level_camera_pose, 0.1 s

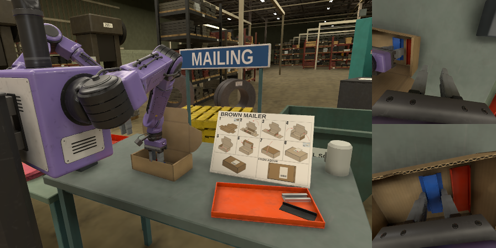R -153 458 994, 0 100 0, -83 0 55, 34. L -299 323 1078, 9 99 -6, -82 10 56, 30. Base. Camera 476, -1 27 96, 100 4 0
R462615499500600500417500555034 L425581520509599494418510556030 B500500500

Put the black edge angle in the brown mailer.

R462613499500600500417500555041
